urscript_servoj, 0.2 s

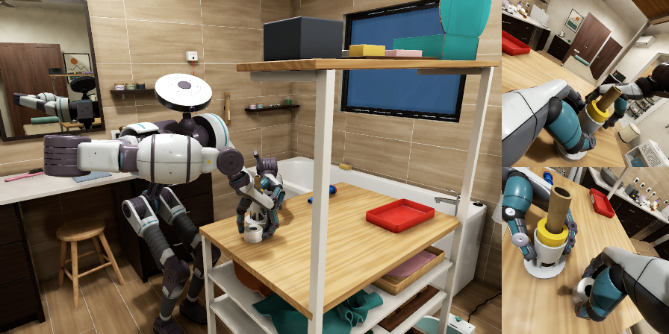R joints 149 56 -111 111 95 -58 13, 714 -202 29, -14 -13 -98, 74 65 -19, 52, tips 22 21 153, 30 92 155, 5 94 154. L joints 64 18 -27 130 40 -69 78, 655 -100 65, 1 -91 -41, -100 -1 0, 44, tips 21 -22 153, 30 -85 155, 6 -87 154. Torso joints 282. Camera 1319 -942 519, -61 74 -28, 77 63 -2
servoj([2.5953, 0.9783, -1.9365, 1.9405, 1.6560, -1.0187, 0.2231]) # right
rq_move(143) # right
set_thumb([0.022, 0.021, 0.153]) # right
set_index([0.030, 0.092, 0.155]) # right
set_middle([0.005, 0.094, 0.154]) # right
servoj([1.1130, 0.3159, -0.4712, 2.2665, 0.6910, -1.1970, 1.3680]) # left
rq_move(160) # left
set_thumb([0.021, -0.022, 0.153]) # left
set_index([0.030, -0.085, 0.155]) # left
set_middle([0.006, -0.087, 0.154]) # left
set_torso([0.282])

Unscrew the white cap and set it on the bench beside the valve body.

servoj([2.5950, 0.9779, -1.9373, 1.9402, 1.6561, -1.0197, 0.2227]) # right
rq_move(170) # right
set_thumb([0.020, 0.020, 0.153]) # right
set_index([0.030, 0.093, 0.155]) # right
set_middle([0.005, 0.095, 0.155]) # right
servoj([1.1116, 0.3158, -0.4708, 2.2670, 0.6905, -1.1948, 1.3676]) # left
rq_move(192) # left
set_thumb([0.022, -0.049, 0.147]) # left
set_index([0.029, -0.066, 0.150]) # left
set_middle([0.006, -0.079, 0.152]) # left
